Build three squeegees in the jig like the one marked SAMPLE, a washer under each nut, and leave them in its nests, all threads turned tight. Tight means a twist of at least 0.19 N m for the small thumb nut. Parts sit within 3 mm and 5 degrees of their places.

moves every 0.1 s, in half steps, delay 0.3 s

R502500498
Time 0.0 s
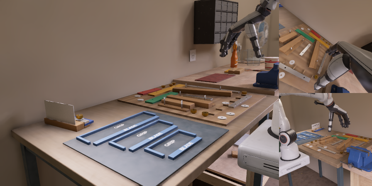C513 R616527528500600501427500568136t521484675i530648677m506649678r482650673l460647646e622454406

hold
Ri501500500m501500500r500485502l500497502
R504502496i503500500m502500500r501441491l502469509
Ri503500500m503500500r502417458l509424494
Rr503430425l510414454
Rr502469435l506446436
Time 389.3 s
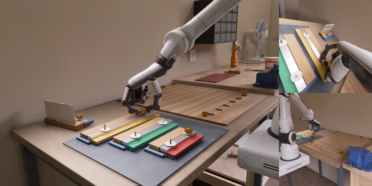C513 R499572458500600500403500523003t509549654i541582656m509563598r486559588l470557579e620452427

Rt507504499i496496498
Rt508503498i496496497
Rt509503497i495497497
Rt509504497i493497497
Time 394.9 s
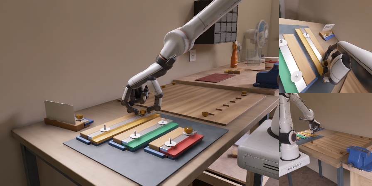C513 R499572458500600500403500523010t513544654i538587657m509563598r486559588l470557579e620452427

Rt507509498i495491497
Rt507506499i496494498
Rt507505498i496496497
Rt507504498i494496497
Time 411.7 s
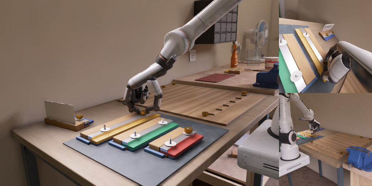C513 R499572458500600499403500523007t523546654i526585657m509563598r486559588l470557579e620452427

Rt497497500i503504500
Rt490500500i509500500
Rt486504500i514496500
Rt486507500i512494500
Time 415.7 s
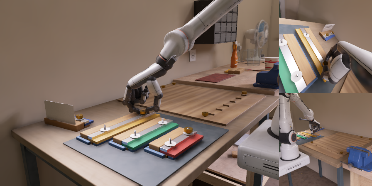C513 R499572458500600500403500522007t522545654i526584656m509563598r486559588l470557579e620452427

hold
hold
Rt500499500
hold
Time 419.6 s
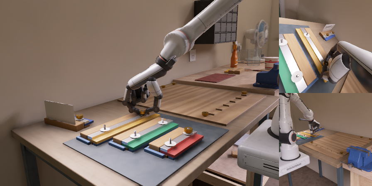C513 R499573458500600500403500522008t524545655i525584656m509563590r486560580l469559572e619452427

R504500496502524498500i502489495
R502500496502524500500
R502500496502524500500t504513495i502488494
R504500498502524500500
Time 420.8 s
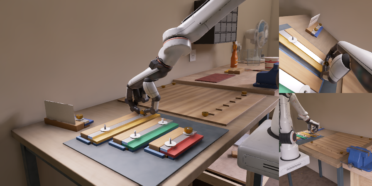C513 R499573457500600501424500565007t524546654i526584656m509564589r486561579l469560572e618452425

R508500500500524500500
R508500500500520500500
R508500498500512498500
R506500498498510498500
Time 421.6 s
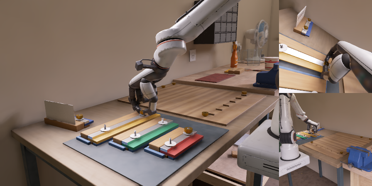C513 R499573457500600501443500582006t522546654i526584656m509564589r486561579l469560572e613453425

R506502498500508500500
R506500498498508500500
R506500498498508500500
R506502498500510498500
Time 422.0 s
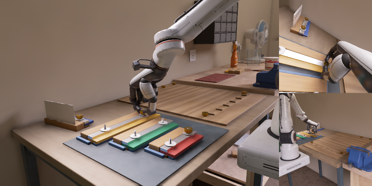C513 R499573457500600501448499585006t521546654i526584656m509564589r486561579l469560572e612453425

R506500498500510498500t508522489
R506500498498508500500
R506502498498508500500
R506502498500510500500
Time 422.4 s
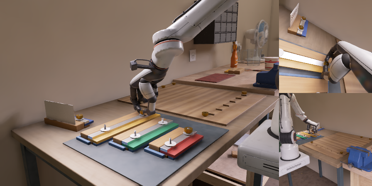C513 R499573457501600501453499588006t521547654i526584656m509564589r486561579l469560572e610453425

R506500498500510500500
R506500498500510500500
R506502498500510500500
R506500498500514500500
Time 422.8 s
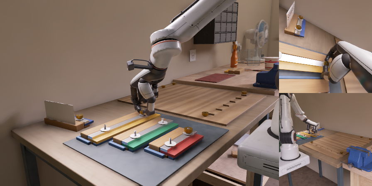C513 R499573457500600501458499591006t521547654i526584656m509564589r486561579l469560572e609454425

R506500496498520500500t509522489i503481490
R506500496498516498500
hold
hold
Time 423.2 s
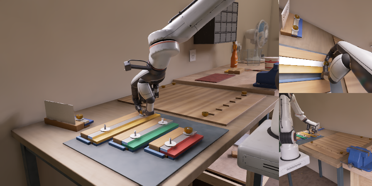C513 R499573457500600501466499594006t521547654i526584656m509564589r486561579l469560572e607454424

R506502498t508518492i503485493
R506504498t503507497i501494497
Rt500499500i500500501
Rt500499500i500501500
Rt500498500i499501500
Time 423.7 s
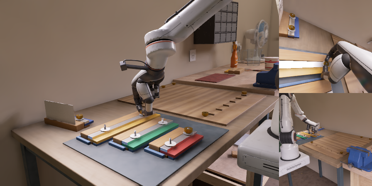C513 R499573457501600501470499595007t521546654i526584656m509564589r486561579l469560572e606454424

Ri500502499
Rt501495500i499505499m500499502r500499501l500499501
R504500498t502495500i499507499m500499508r500498506l501498505
R504490498t502497500i499506500m500499508r500498505l501498504
R504476498i500502501m499500509r500498509l501498507
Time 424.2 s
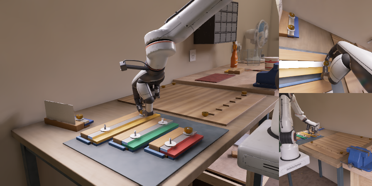C513 R500573457501600501471500596012t521543654i525588656m509564589r486561580l468559572e606454424

R502458498t501501501m499499508r500500505l500499505
R504446502m500499507r500501505l500500504
R507440514500502500500m500500503r500500503l501500502
R511444532500504500500t500498500i499502500m500500502l501500502
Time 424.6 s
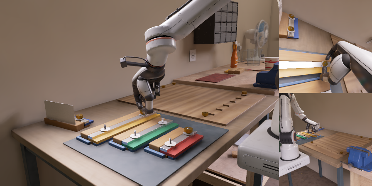C513 R500568457501600501471500596017t523540654i524593657m509562601r486558589l469556580e609454424

R517458561500508500500r500499502l501500502
R524476585500510500500r500499502l500500502
R529488605500512500500
R531496615500514500500r500499501l501499501
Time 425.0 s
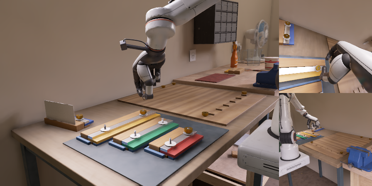C513 R502556465501600500474500597018t523539655i524595657m509562605r486558592l469556583e614453425

R533500622502514500500
R533500624504514500500
R533500622504514502500
R535502622504514502500
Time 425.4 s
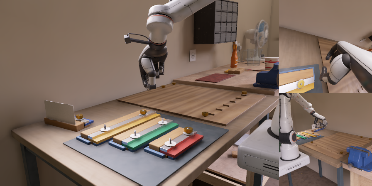C513 R507555489501600499483501599019t523538655i524595657m509562605r486557594l470556584e614453428

R535500624504514500500
R533500622504514500500
R533500624504516500500
R533502622504516500500
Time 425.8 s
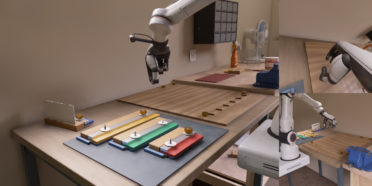C513 R514554516500600499493501600019t523538655i524595657m509562605r486557594l470555584e610454433

R533502622504514500500
R533502622504514500500
R533500622504514500500
R533502624504514500500
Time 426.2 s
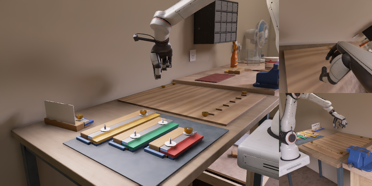C513 R519554540501600499503501600019t523538655i524595657m509562605r486557594l470555584e605456441

R533502622504514500500
R533506618504514500500
R528514601504512502500
R522526583504510502500
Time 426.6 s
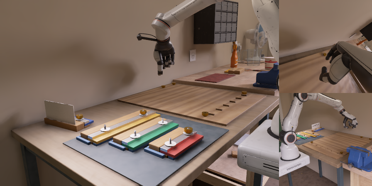C513 R527554570501600499514501599019t523538655i524595657m509562605r486557594l470555584e597464458

R516542553504508500500
R511554530
R504554510
R502546500
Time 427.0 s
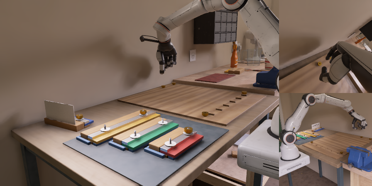C513 R532559589500600499522501598019t523538655i524595657m509562605r486557594l470555584e593472470

R500532496
R502518496
R502506496
hold
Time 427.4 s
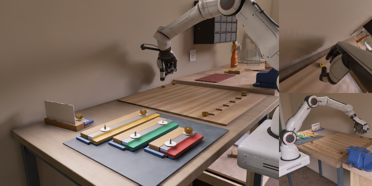C513 R532569591501600500522500598019t523538655i524595657m509562605r486557594l470555584e591475473

hold
hold
hold
hold
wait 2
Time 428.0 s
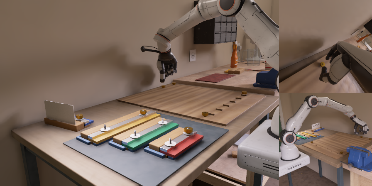C513 R532569591500600500522500598019t523538655i524595657m509562605r486557594l470555584e591475473

R504508500
R504516502
R506528504
R506532504
R506532502
R504524500500500500500
R504516498
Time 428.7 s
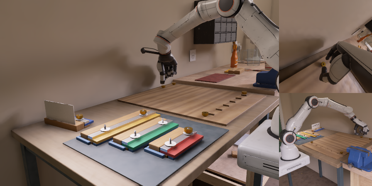C513 R532573592500600500522500598019t523538655i524595657m509562605r486557594l470555584e590477475

R504510498
hold
hold
hold
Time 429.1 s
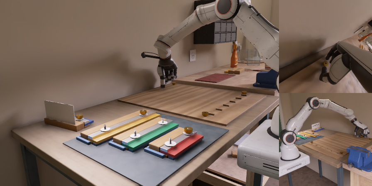C513 R532578592501600500522500597019t523538655i524595657m509562605r486557594l470555584e590478476

R502502496
Rt501503500i501497500
Rt501505500i501495500
hold
Ri500495500
R504502498t500501500i500495500
Rt500501500i500495500
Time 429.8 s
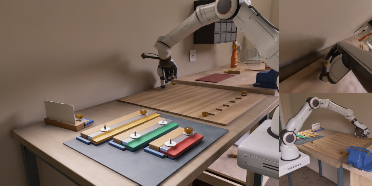C513 R532579592500600500522500597014t524542655i525592657m509562605r486557594l470555584e590478476

Rt500503500i501495500
R502502496t500504500i501495500
Rt500499500i500498500
Rt500502498i500498498m500500499r500500499
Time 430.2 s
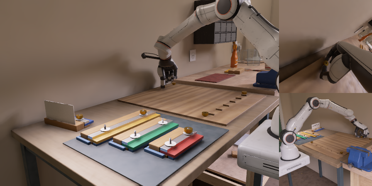C513 R533579592500600500522500598009t524544655i525587657m509562605r486557594l470555584e590478476

Rt501505497i501495497m500500496r500500496l500501497
Rt501508497i501493497m500500495l501500496
Rt501506498m500500495r500500496l501501496
Rt501507498i501493498m500500495r500500496l501501496
Rm500500496r500500496
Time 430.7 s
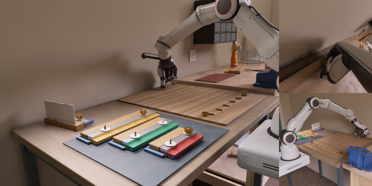C513 R533579592500600500522500597007t525545654i526586656m509562601r486557590l470556582e590478476

R502502498i501493497m500500496r500501496l500501497
Rm500500496r500501496l500501497
Rt500507497m500500496r500501496l500501497
R504502496m500500496r500501496l500501497
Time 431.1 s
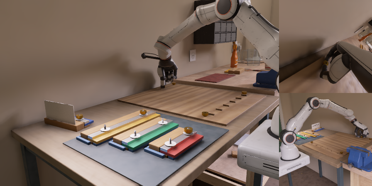C513 R533579592500600500522500597007t525546654i525585656m509562596r486557586l470557577e590478476

hold
Rm500502498r499502498l500501498
hold
hold
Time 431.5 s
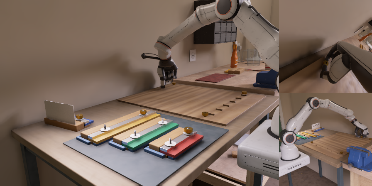C513 R533579592500600500522500598007t525546654i525585656m509562590r486559581l469559573e590478476

R502500498m500501499r500502499
R502494498
R502482496
R502464498
R502446498
R502432498
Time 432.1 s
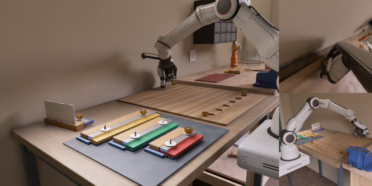C513 R533578592501600500522500597008t525546654i525585656m509564589r486561580l469559572e590478475

R502420496
R502418492
R495426478500494500500
R486444459500488500500
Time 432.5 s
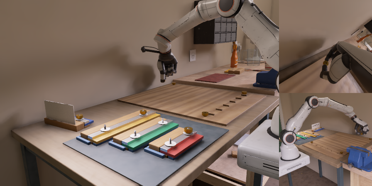C513 R532566592500600500522500597008t525546654i525585656m509564589r486561580l469559572e592474473

R475462433500482500500
R466478408498476500500
R461490390498472500500
R457498380500470500500
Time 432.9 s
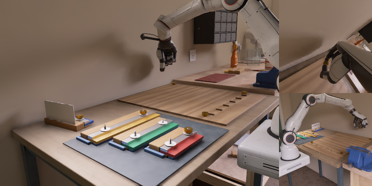C513 R530551586500600500516500599008t525546654i525585656m509564589r486561580l469559572e595468465

R455500378500468500500
R455500378498466500500
R457500380496468500500
R455500378496468502500
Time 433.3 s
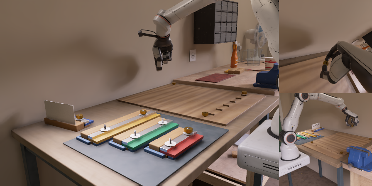C513 R521550562501600501495499600008t525546654i525585656m509564589r486561580l469559572e601459450

R455500378498468502500
R457502380498468502500
R455502378496466500500
R455500378496466500500
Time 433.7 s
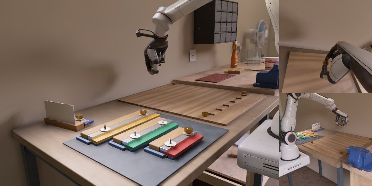C513 R511549536501600501471499596008t525546654i525585656m509564589r486561580l469559572e608455439

R455500378496468502500
R455500380496468502500
R455502378496468500500
R455502376496468500500
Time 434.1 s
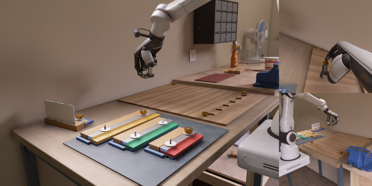C513 R501549510501600502448499585008t525546654i525585656m509564589r486561580l469559572e613453432

R455502376496466502500
R455500380496466502500
R455500378496468502500
R453502376496468502500
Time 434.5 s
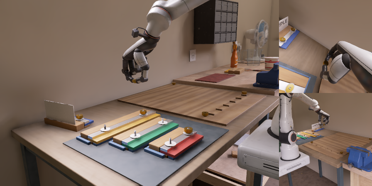C513 R491549484501600501429500570008t525546654i525585656m509564589r486561580l469559572e615453428

R453502376496466500500
R455502378496468500500
R457504380496468502500
R459506386498470502500
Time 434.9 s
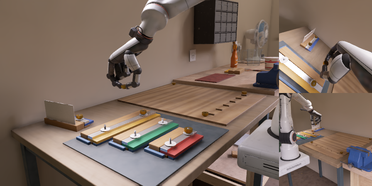C513 R480549458501600501414500551008t525546654i525585656m509564589r486561580l469559572e612453426

R468520405498474502500
R475536427496480502500
R488552457496490502500
R495562480496496502500
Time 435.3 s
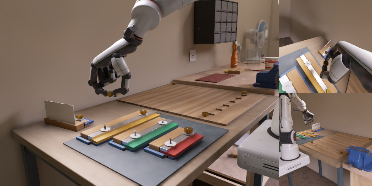C513 R471550433501600502405500530008t525546654i525585656m509564589r486561580l469559572e605454424

R500560492
R504552496
R504534498
R504520498
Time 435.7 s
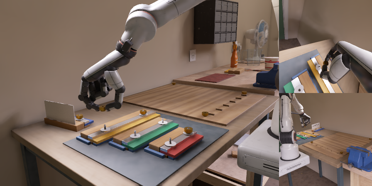C513 R468561425501600500403501522008t525546654i525585656m509564589r486561580l469559572e599456423

hold
R504502498
hold
hold
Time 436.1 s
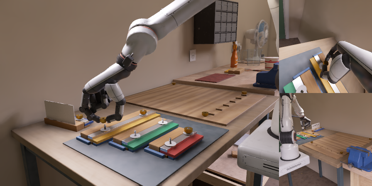C513 R468568425500600500403501523008t525546654i525585656m509564589r486561580l469559572e598457423

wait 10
R506502498
R508504496
R508504496
R508504496
R506506498
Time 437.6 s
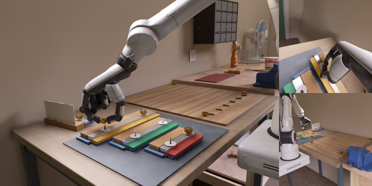C513 R468568425500600499403500523008t525546654i525585656m509564589r486561580l469559572e598457423

R506508498
R504510498
R504510498
R504510498
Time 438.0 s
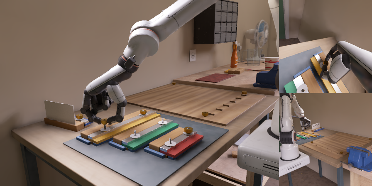C513 R469569425500600499403500523008t525546654i525585656m509564589r486561580l469559572e598457423

R504510496
R504510496
R504510498
R504508498
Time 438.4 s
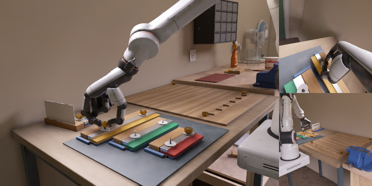C513 R469571425500600500403500522008t525546654i525585656m509564589r486561580l469559572e597457423

hold
hold
Rt501503498i501497498m500500502r500500501l500500501
Rt500496500i500504500m500500503r500499503l500499502
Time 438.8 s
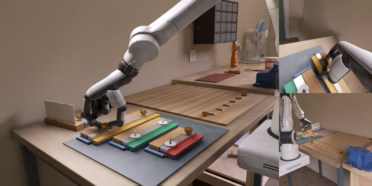C513 R469572425500600500403500523008t525546654i525585656m509564589r486561580l469559572e596457423

Rt498495500i501505500m500499504r500499503l501499503
Rt493497500i506503500m500499503r500499503l501499503
Rt488502500i512498500m500500503r500500503
Rt486506500i514494500m500500503l500500502
Rt489507500i509493500r500500502
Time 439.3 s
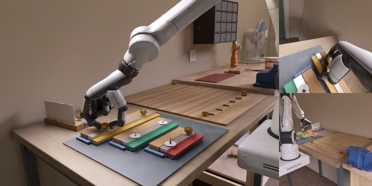C513 R469572425500600500403500523014t522542654i527590656m509563593r486560583l469558575e596457423

Rt496507500i502493500m500500502l501500502
Rt503508499i497492498r500499502
Rt507509498i495492497m500500501
Rt507506499i495494498m500500501
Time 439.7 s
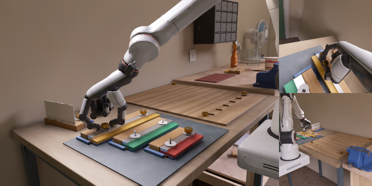C513 R469572425500600499403500522003t508549654i541582656m509563596r486560586l469558578e596457423

Rt506504499l500500501
Rt507503498i495496497m500500501
Rt508503497i494496496r500500501
Rt510504497i494496496
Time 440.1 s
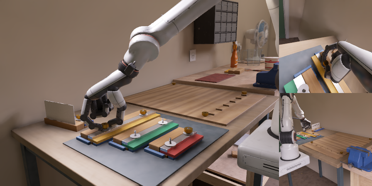C513 R469572425500600499403500522000t511551655i538580656m509564597r486559587l470558579e596457423

Rt510504498i494496497
Rt510505497i494495497
Rt509506497i495494497
Rt508507497i497494497m500500501
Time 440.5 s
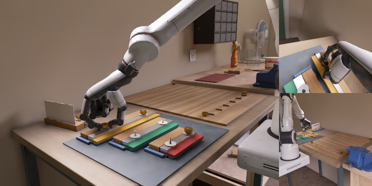C513 R469572425500600499403500523005t517547655i532583656m509563598r486559588l469558579e596457423

Rt503499500i498501500
Rt501497500i499504500
Rt501496499i500505499
Rt497498499i504503499
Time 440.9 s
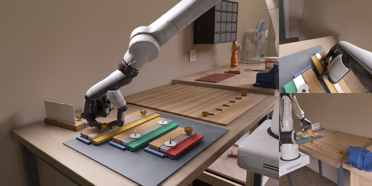C513 R469572425500600499403500523008t524545655i526585656m509563599r486559588l469558579e596457423

Rt490501500i509500500
Rt485505500i513495500
Rt486507500i511494500
Rt494507500i506493500
